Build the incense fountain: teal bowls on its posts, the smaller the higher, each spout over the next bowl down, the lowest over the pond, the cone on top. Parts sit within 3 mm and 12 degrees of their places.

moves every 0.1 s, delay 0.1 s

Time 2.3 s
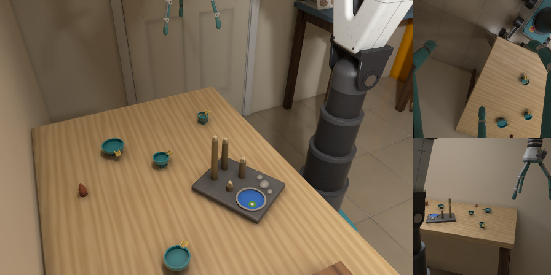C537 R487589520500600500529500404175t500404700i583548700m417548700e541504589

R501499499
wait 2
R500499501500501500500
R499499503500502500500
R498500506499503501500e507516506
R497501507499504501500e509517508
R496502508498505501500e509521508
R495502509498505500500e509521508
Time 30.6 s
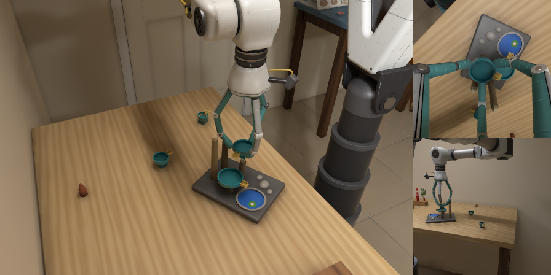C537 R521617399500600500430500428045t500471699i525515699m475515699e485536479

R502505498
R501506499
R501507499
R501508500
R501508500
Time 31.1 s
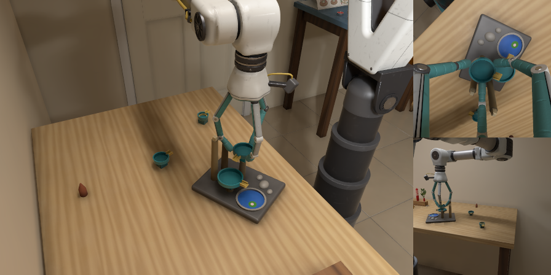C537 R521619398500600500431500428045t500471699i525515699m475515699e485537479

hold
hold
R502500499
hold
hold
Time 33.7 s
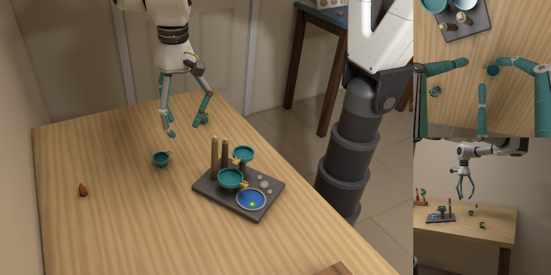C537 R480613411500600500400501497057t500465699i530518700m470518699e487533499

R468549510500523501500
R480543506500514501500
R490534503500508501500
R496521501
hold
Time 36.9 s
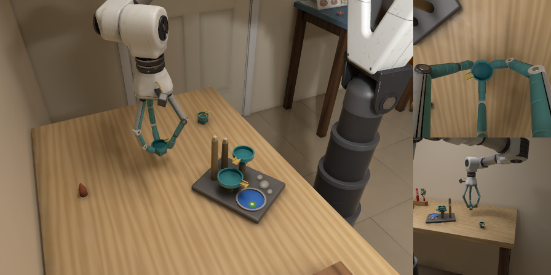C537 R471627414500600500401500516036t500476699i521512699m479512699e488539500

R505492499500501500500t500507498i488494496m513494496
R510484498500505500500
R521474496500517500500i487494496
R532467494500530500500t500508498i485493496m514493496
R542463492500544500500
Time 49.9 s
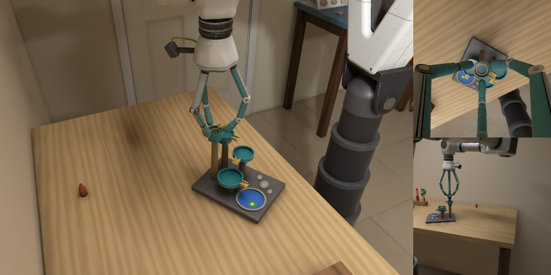C537 R504601397500600500561500579037t500475699i522512699m478513699e484531484

R483455497500503500500i501501500
R470464495500504500500
R454481494500507500500
R442498492500510500500t500500501i501500501
R435512491500513500500
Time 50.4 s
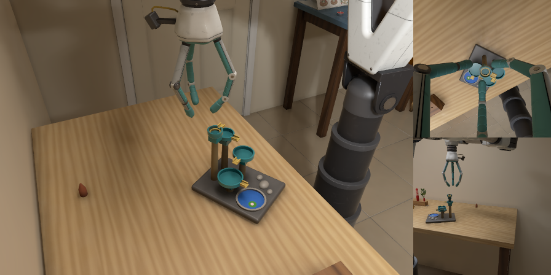C537 R492589396500600500566500575040t500473699i523513699m477513699e484525484

R433522491500514500500
R433528491500515501500
R433532491500515501500
R434533491500515501500
R434534491500515501500
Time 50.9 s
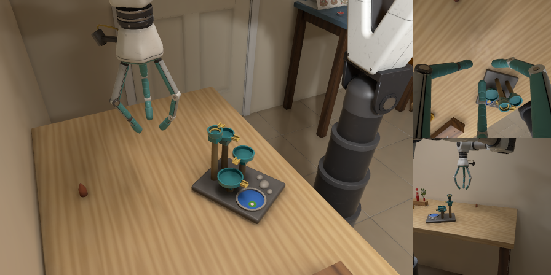C537 R465599393501600500580499561041t500473700i524513700m477513699e484530479

R435535491500515501500
R436536492500515502500
R437538492500514502500
R441541492500513502500
R448544493500511502500
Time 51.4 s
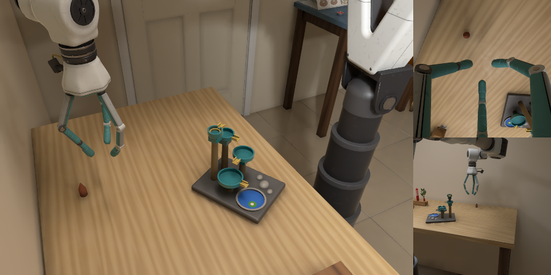C537 R438615390501600500590499543041t500473700i524513700m477513699e485536467

R457545494500508502500
R470541496
R482532497
R493521499500501501500
R498510499
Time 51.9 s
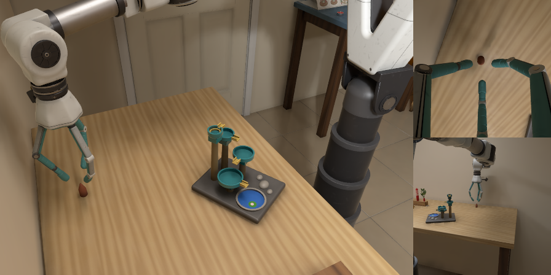C537 R428629389500600500593499538041t500473700i524513700m477513699e488542453

hold
hold
hold
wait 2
R502505500t500504500i497499500m502499501
R502512500499500500500t500506500i495497500m504498501
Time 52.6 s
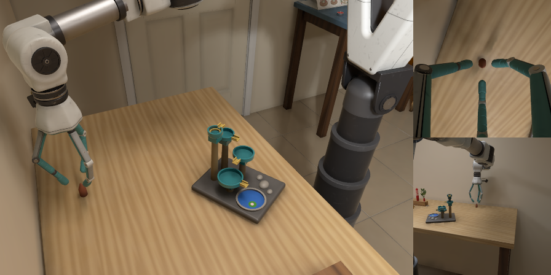C537 R427630389500600500593500537039t500475700i523513700m477513699e489543453

R502518500m504497500
R502520500t500505499i494497498m506496498
R502518500t500502500i498499500m503498500
R502514500t500504499i495497499m505497499
R502509500t500501501i500500501m500500501
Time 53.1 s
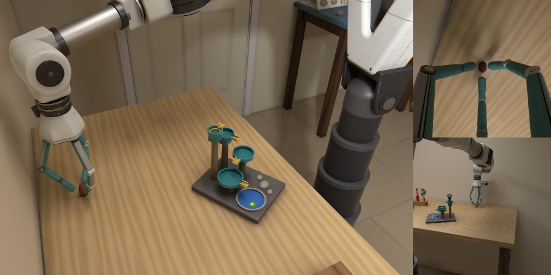C537 R428638389500600499593500537022t500483699i515508699m485508699e490546451

R501505500t500504500i496498500m504498500
Rt500504500
Rt500501500i499500500m501500500
R502499499t500507498i492496497m508496497
R502498499t500513496i485491494m515491494
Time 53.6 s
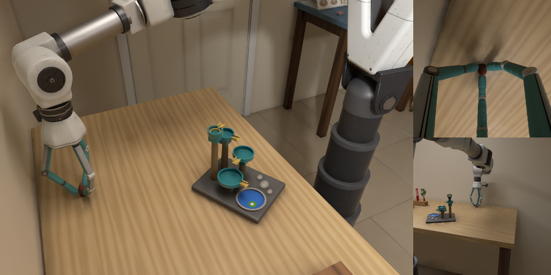C537 R427639389500600499593500537015t500486699i512507699m488507699e490547451

R502496499t500516494i480488492m520488492
R502492500m519489492
R502485500t500513495i482490493m518490493
R502478500i483490493m517490493
R502472500t500512496
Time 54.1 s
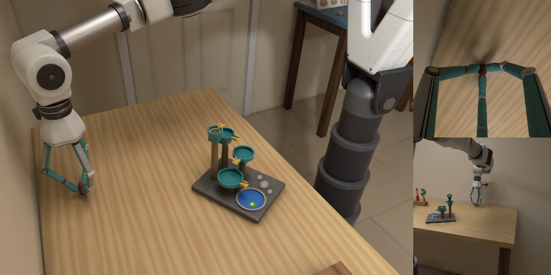C537 R428635389500600499593500537012t500489698i511507699m489507699e490546452

R502471500
R502477500
Rt500511496i484491493
hold
hold
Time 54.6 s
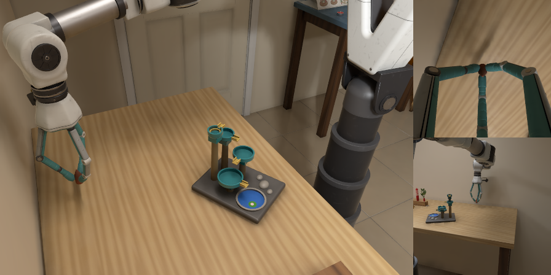C537 R428628389500600499593500537012t500489698i511507698m489506699e488542454

hold
R506492501
R513484501t500512496i483490493m517491493
R527474503
R543466505
R557462507
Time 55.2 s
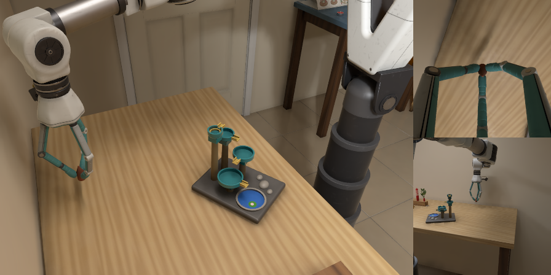C537 R432624389500600499593500537012t500489698i511507699m489507699e486540462

R565461508
R570462509
R571463509
R573464509
R573465509501500499500
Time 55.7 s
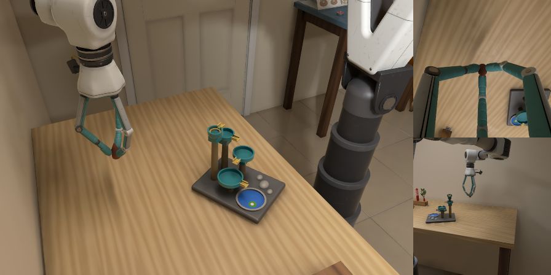C537 R456610392499600499593501537012t500489698i511507699m489507699e484534478

R573465508
R573467508
R574469508t500511496i483491493
R573473509
R570482509
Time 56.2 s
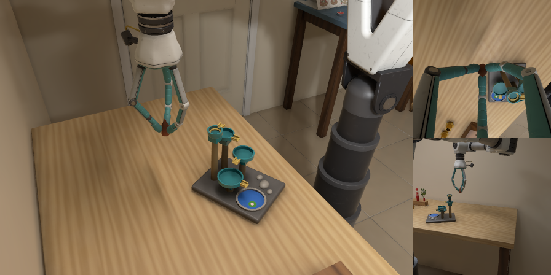C537 R483597395499600499593501537012t500489698i511507699m489507699e484530484

R563493508e500497501
R547505505
R530513503
R516513501
hold
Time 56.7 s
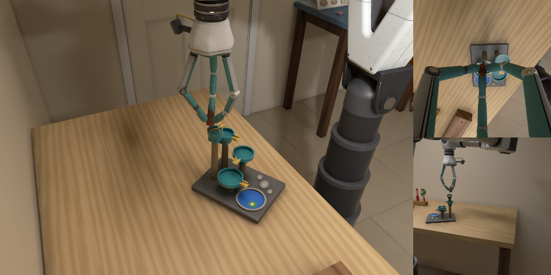C537 R503597397499600500593501537012t500489698i511507698m489507699e484530483

hold
hold
hold
hold
R501501499
R502504499m518491492
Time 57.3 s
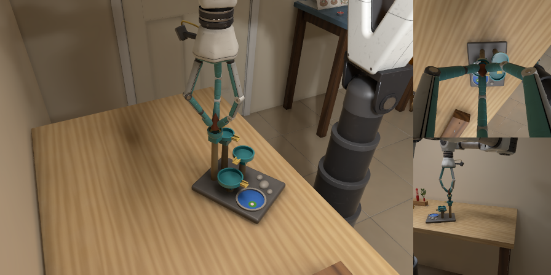C537 R504599397500600500593500537012t500489698i511507698m489507699e484531483

R502505499
R502505499
R501504499i482491492
R501504499
R501504499
